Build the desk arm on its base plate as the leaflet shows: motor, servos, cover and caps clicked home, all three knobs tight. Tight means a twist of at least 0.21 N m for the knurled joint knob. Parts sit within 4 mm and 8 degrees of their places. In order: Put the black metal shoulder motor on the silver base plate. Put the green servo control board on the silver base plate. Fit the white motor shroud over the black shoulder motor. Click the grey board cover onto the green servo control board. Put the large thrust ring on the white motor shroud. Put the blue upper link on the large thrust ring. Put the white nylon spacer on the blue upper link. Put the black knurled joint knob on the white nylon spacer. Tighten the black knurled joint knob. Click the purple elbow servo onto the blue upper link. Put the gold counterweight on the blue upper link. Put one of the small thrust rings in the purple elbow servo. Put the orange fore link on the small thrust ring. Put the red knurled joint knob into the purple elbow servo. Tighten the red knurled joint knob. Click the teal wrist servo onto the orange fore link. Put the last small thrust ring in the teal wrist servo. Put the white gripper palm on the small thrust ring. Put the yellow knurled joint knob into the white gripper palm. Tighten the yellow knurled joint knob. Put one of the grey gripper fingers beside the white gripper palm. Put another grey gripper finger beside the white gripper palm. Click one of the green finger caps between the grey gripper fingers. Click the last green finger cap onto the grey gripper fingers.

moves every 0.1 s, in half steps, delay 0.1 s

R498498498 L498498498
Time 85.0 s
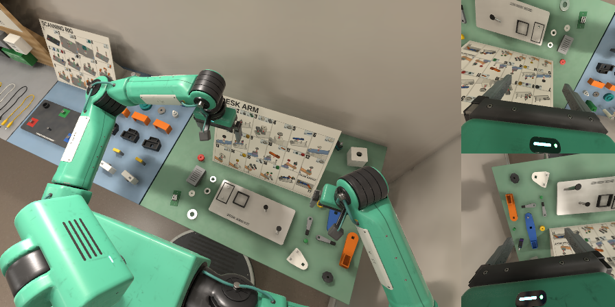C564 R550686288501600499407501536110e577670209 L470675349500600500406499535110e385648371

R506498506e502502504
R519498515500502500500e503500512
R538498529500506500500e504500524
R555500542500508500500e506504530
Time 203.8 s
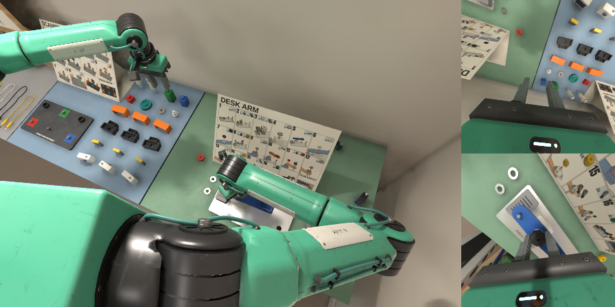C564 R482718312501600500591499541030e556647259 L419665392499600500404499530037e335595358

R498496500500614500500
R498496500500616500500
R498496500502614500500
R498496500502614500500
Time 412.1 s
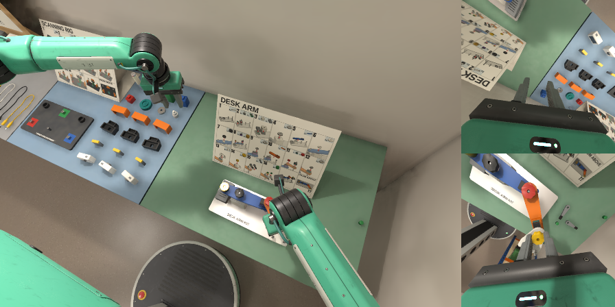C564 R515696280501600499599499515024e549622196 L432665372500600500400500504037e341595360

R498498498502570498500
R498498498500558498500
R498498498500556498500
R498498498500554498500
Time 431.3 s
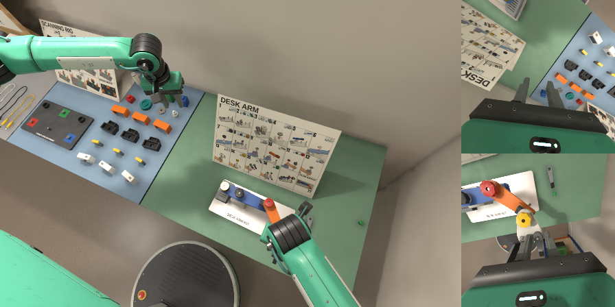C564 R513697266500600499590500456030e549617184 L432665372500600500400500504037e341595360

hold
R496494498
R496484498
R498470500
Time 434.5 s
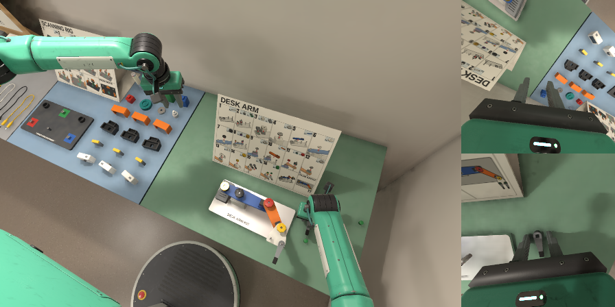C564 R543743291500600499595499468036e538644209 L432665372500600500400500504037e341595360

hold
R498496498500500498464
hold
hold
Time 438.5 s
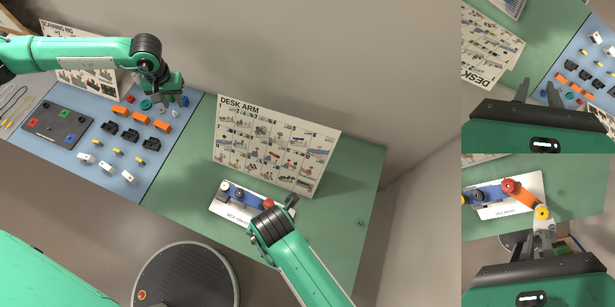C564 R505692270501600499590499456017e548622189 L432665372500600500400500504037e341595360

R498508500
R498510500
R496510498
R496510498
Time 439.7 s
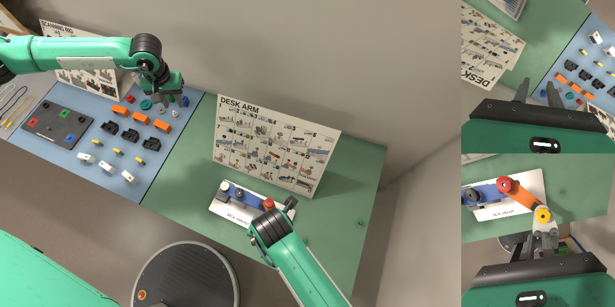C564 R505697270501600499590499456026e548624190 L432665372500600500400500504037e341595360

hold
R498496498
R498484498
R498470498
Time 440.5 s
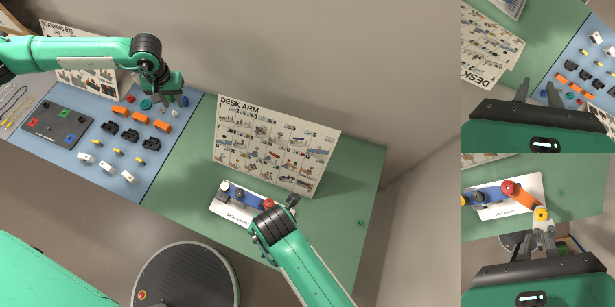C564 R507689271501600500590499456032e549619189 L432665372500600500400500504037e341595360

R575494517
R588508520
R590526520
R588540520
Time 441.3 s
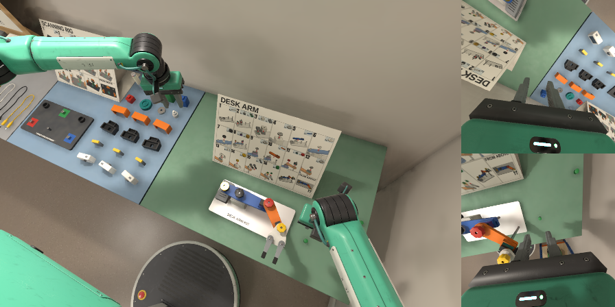C564 R542701278501600499590499456032e549620190 L433665372500600500400500504037e341595360

R578564518
R580564518
R580564518502500500500
R580566518
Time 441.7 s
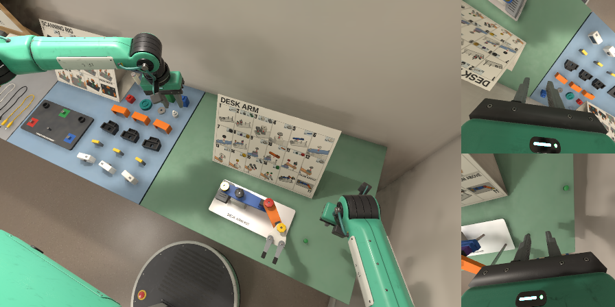C564 R559715282500600499590499456032e548627197 L433665372500600500400500504037e341595360

R580566518
R580564518
R573560517
R565554517
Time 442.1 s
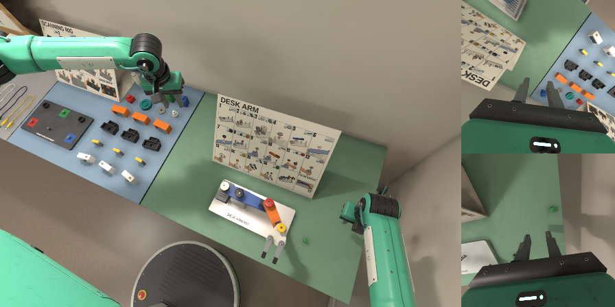C564 R576729286499600499590500456032e544635209 L433665372500600500400500504037e341595360

R549542512
R535528510
R516514505
hold
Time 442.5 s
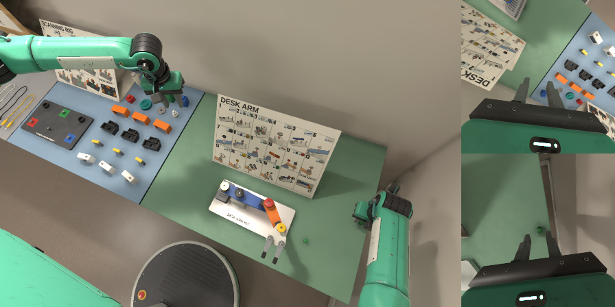C564 R586737288499600499590500456032e541639219 L433665372500600500400500504037e341595360

R498498498
hold
R498500498
R496510498
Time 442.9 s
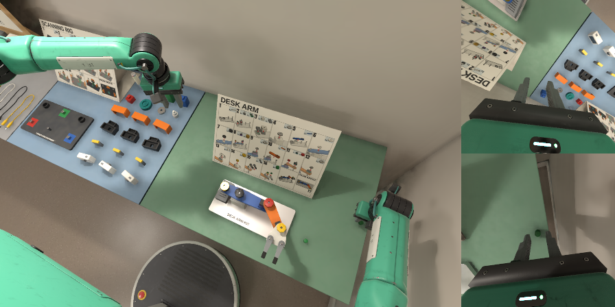C564 R587738288500600499590500456032e541640219 L432665372500600500400500504037e341595360

R496520498
R496524498
R496518498500500498500
R496508498
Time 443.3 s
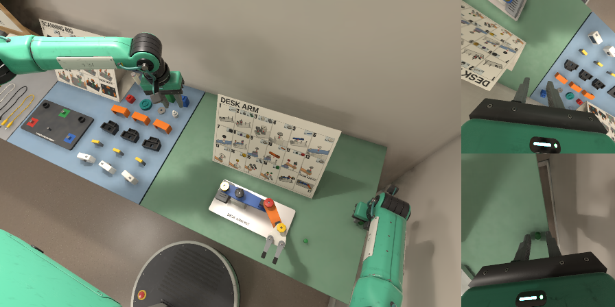C564 R586742288500600499590500456032e539642222 L433665372500600500400500504037e341595360

hold
hold
R498496498500500500468
hold
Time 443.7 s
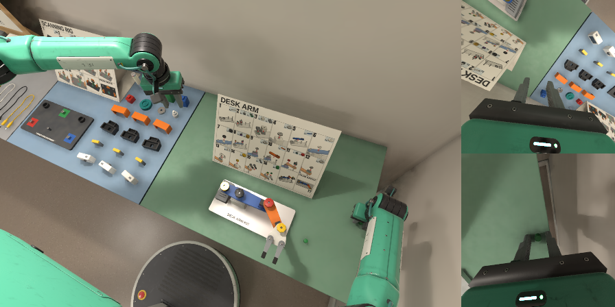C564 R586743288501600499590499456030e539642222 L433665372500600500400500504037e341595360

hold
hold
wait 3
R494486498
R490472497
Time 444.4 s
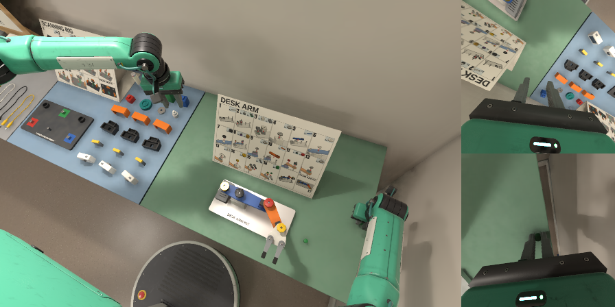C564 R586743288500600499590499456013e539641221 L433665372500600500400500504037e341595360

R475454490
R459442485
R438434480
R422432478
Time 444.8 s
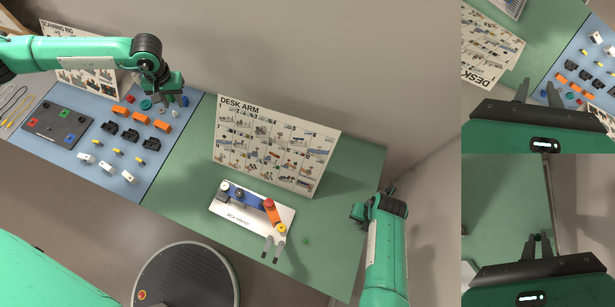C564 R581733286501600499590498456013e544636209 L433665372500600500400500504037e341595360

R414430476
R410430474
R408432475
R410434474
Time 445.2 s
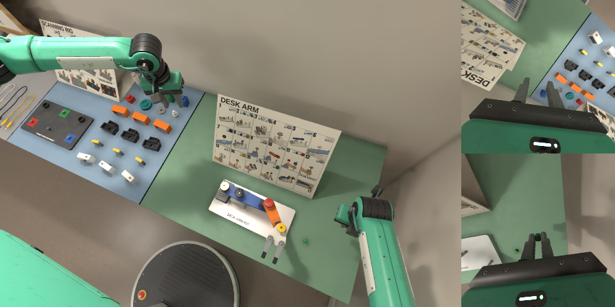C564 R563719281502600500590498456013e548627196 L432665372500600500400500504037e341595360

R408436473
R408434473
R406436473
R406436473
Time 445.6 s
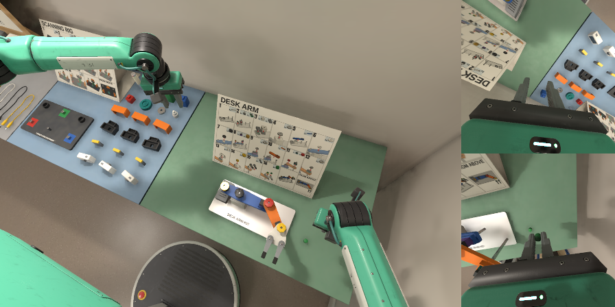C564 R545706276502600500590498456013e549619188 L433665372500600500400500504037e341595360

R406438473
R408440475
R412450474
R418462476
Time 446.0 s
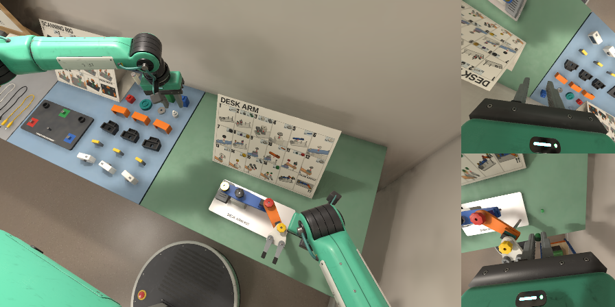C564 R526694271502600500590499456013e550614184 L432665372500600500400500504037e341595360

R432478481
R451490488
R471496492
Re501500508
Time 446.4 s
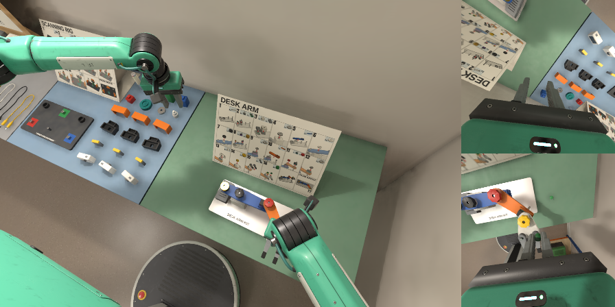C564 R514690267501600500590499456013e550615184 L432665372500600500400500504037e341595360

hold
hold
hold
hold
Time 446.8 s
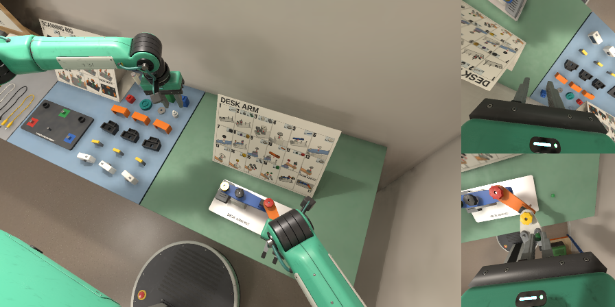C564 R513690267501600500590499456013e550615184 L433665372500600500400500504037e341595360

hold
R496502500
R496506500
R498508498
R498508498
R498508498
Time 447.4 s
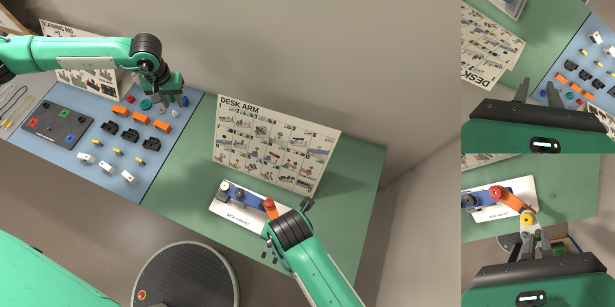C564 R513691267501600500590499456013e550616185 L433665372500600500400500504037e341595360

R496508498
R496508498
R498510498
R498512500
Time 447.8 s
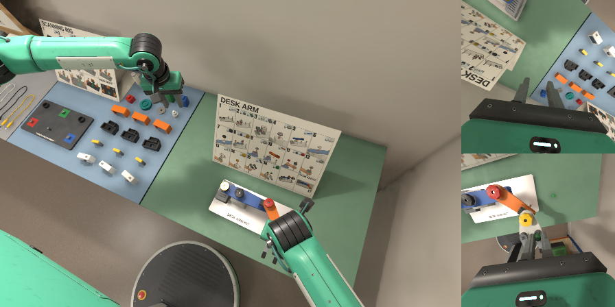C564 R513693267501600500590499456013e549617185 L432665372500600500400500504037e341595360

R498508500
R498508500
hold
hold
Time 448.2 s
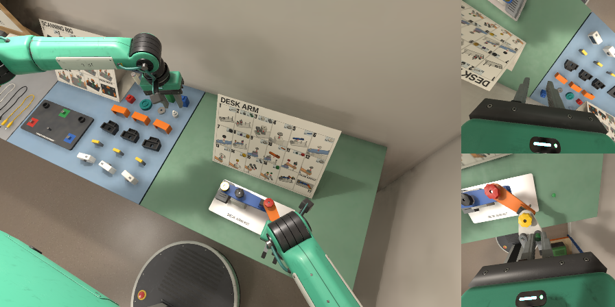C564 R513694267501600500590499456013e549617185 L432665372500600500400500504037e342595360

R498500500
R498494500
hold
R498494500
hold
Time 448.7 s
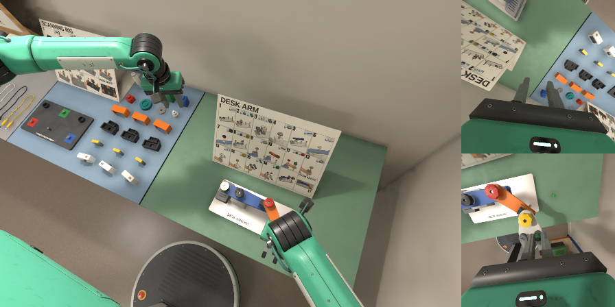C564 R513694267501600500590499456013e549617185 L433665372500600500400500504037e341595360

hold
R498496498500500500515
R498496498500500500509
hold
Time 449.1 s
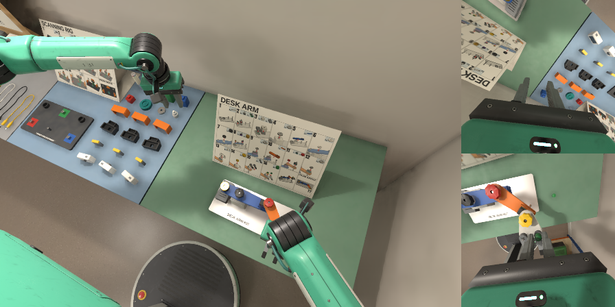C564 R513694267501600500590499456022e549616185 L432665372500600500400500504037e341595360

hold
R498496500
R498486500
R500476500
R508466501500498500500
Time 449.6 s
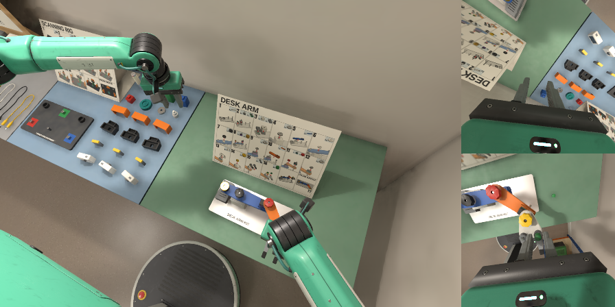C564 R513692268501600500590499456022e550615184 L433665372500600500400500504037e341595360

R518466505500496500510
R535482510500492500500
R549508512500490500500
R555542514500488500500
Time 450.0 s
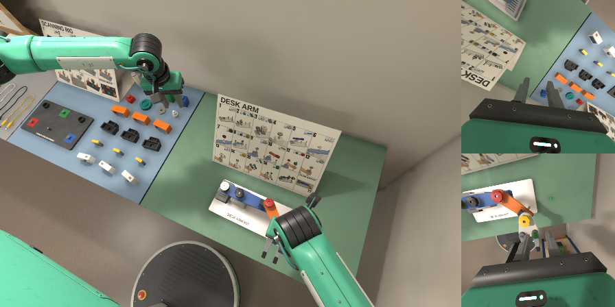C564 R519687269501600500591499460032e550612184 L432665372500600500400500504037e341595360

R553570512500488500500
R545590511500490500500
R539600509502492498500
R531606508502492498500
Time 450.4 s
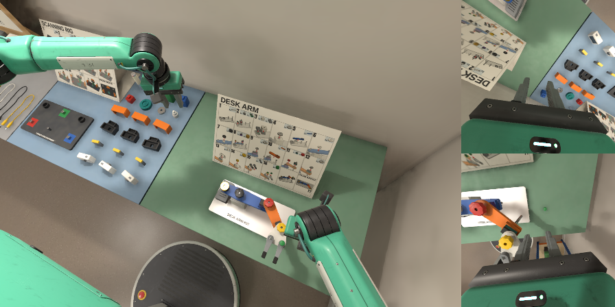C564 R530703272500600499594500467032e549619186 L433665372500600500400500504037e341595360

R527608506
R521602507500496500500
R516594503500496500500
R510578503502496498500
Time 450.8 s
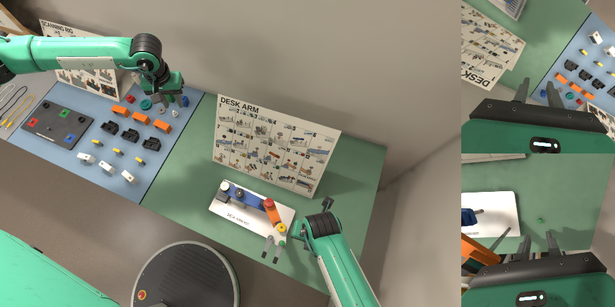C564 R536725273500600499596500471032e545630191 L433665372500600500400500504037e341595360

R506558502e489528521
R502536500
R502518500
R500506498
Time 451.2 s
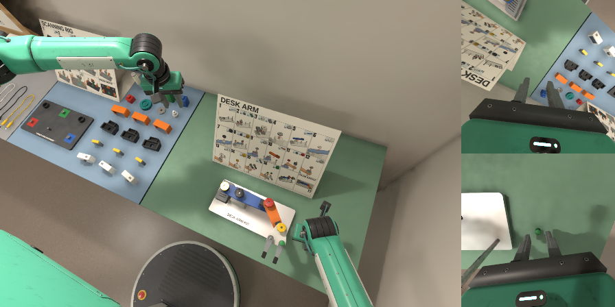C564 R538737274500600500596499472032e543634194 L433665372500600500400500504037e341595360

hold
hold
hold
R496510498
R494522498
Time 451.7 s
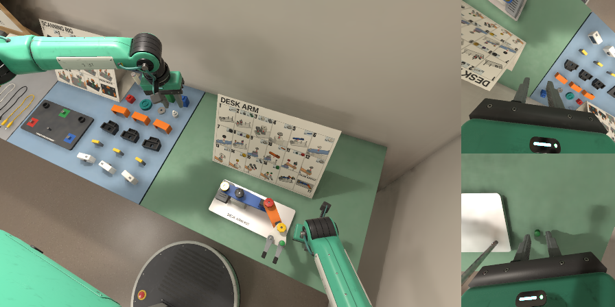C564 R538738274501600500596499472032e543635194 L432665372500600500400500504037e341595360

R494526498
R498520500
R498510500
hold
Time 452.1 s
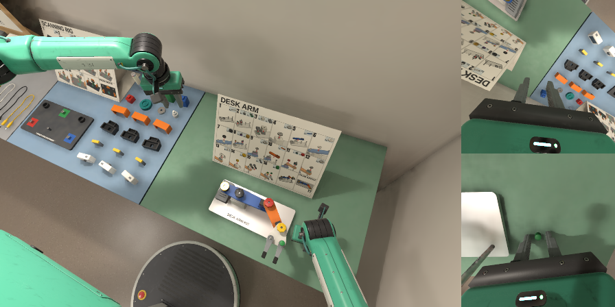C564 R537743274501600500596499472032e542637195 L433665372500600500400500504037e341595360

hold
R498496498500500500468
hold
hold
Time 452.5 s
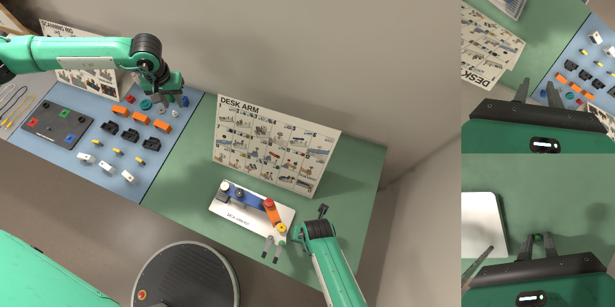C564 R537743273501600499596499472013e542637195 L432665372500600500400500504037e341595360

hold
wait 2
R498486500
R498468498
R496446498
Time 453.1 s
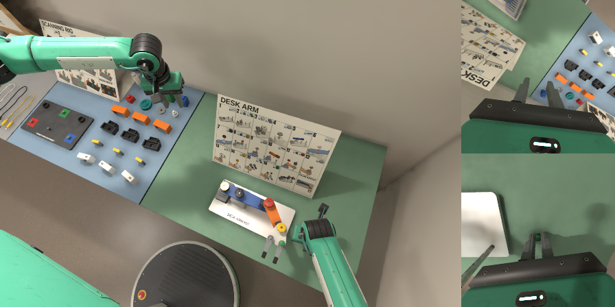C564 R537740274501600500596499472013e543636194 L433665372500600500400500504037e341595360

R494428498
R490410499
R488398499
R482394499
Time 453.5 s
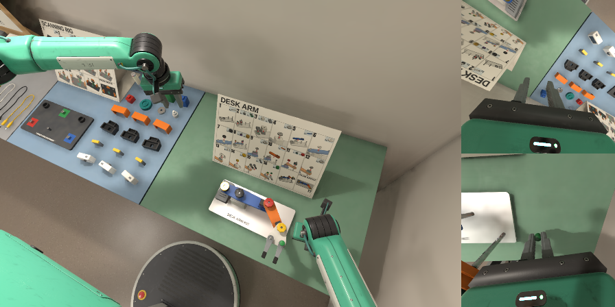C564 R536723273501600500596499472013e547627190 L433665372500600500400500504037e341595360

R474396498
R464400497
R454400495
R443406494
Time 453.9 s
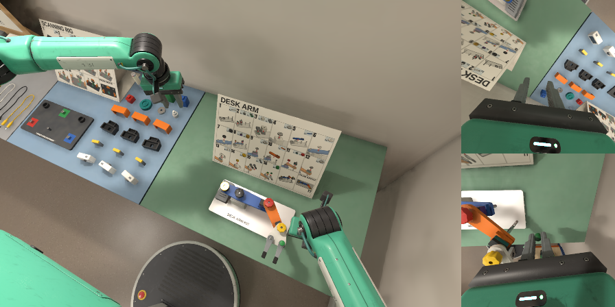C564 R529702273501600500596499472013e549618187 L433665372500600500400500504037e341595360

R437416495
R429434493
R425458493
R427484493
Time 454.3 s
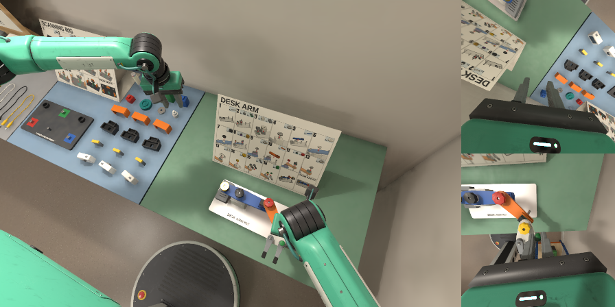C564 R515688272501600500596499472013e550616187 L432665372500600500400500504037e341595360

R437504495
R456512495
R474510498
R486506497
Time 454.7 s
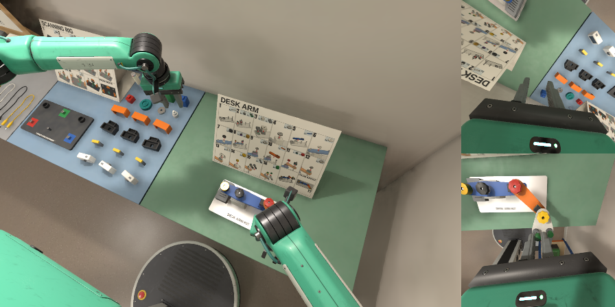C564 R506689271501600500596499472013e549621190 L432665372500600500400500504037e341595360

hold
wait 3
R498500498
R498502498
R498504498
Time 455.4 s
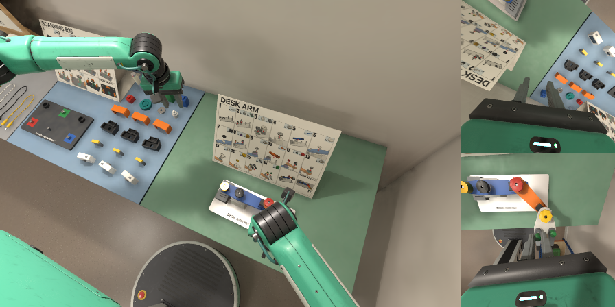C564 R506690271501600500596499472013e549621190 L432665372500600500400500504037e341595360

R498506498
R498506498
R496508500
R496508500
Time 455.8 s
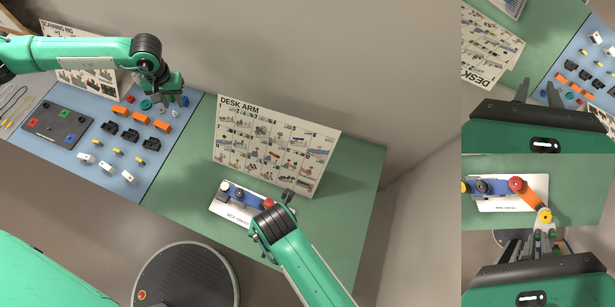C564 R506692271501600500596499472013e548622190 L432665372500600500400500504037e341595360

R498508498
R498508498
R498510500
R498508500
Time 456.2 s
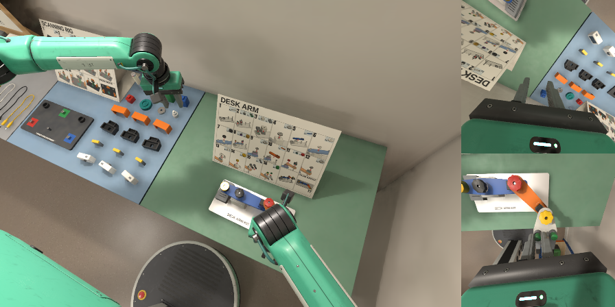C564 R506694271501600500596499472013e548623190 L432665372500600500400500504037e341595360

R498508500
hold
hold
hold
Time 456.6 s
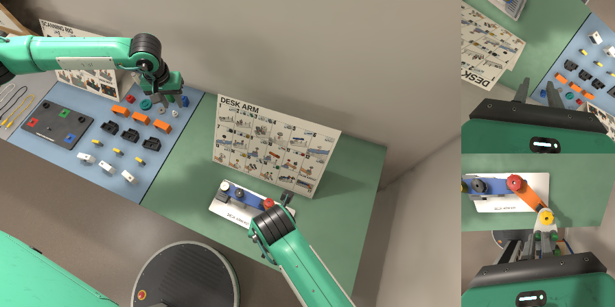C564 R506694271501600500596499472013e548623190 L432665372500600500400500504037e342595360

R500500500
R500494500
hold
hold
hold
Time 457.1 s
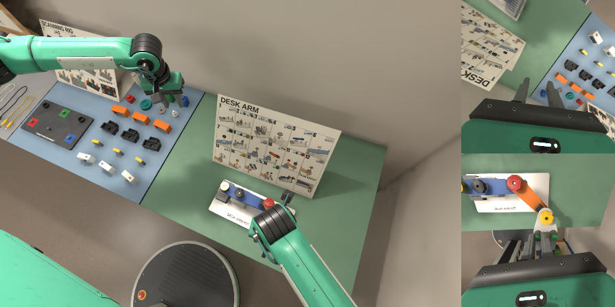C564 R506694271500600500596499472013e548623190 L433665372500600500400500504037e341595360

R496496496
R494496496
hold
R496496496498500500500
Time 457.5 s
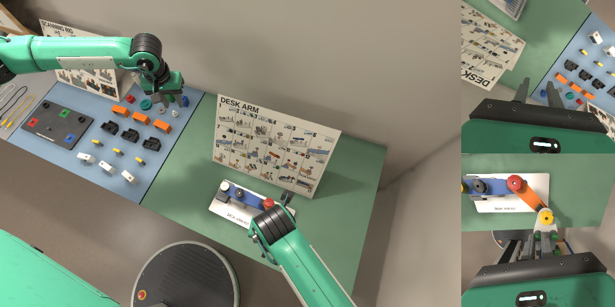C564 R506694271501600500596499472013e548623190 L433665372500600500400500504037e341595360

hold
hold
R494496496
hold
R494496496
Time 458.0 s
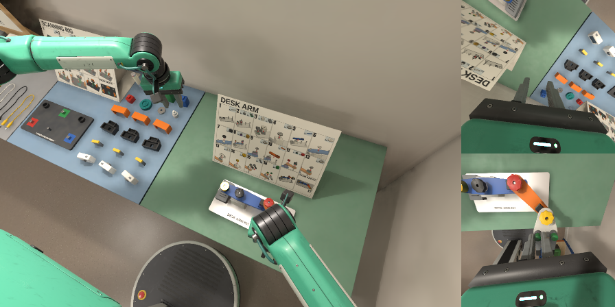C564 R505694271501600499596499472013e548623190 L433665372500600500400500504037e341595360

hold
hold
R496496496
hold
R496496496
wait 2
R498498498
hold
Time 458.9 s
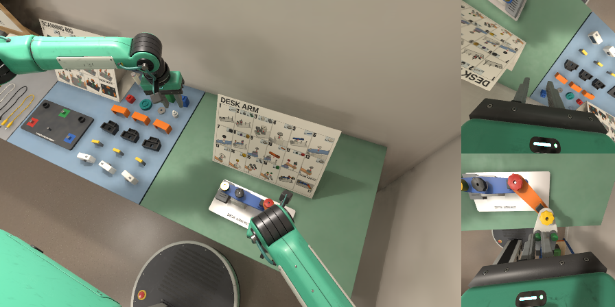C564 R505694271501600499596499472013e548623190 L432665372500600500400500504037e341595360

hold
hold
R498496498500500500514
R498496498500500500509
hold
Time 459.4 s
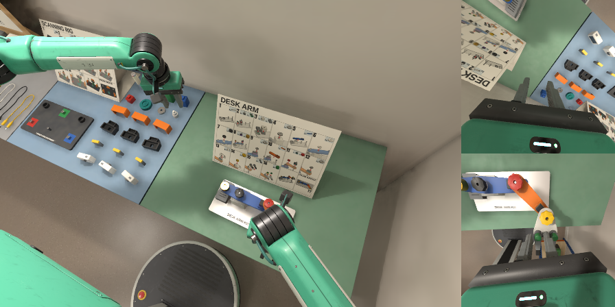C564 R505694270500600499596499472022e548623190 L432665372500600500400500504037e341595360

R498488500
R502476498
R511462487
R522454472500500500540
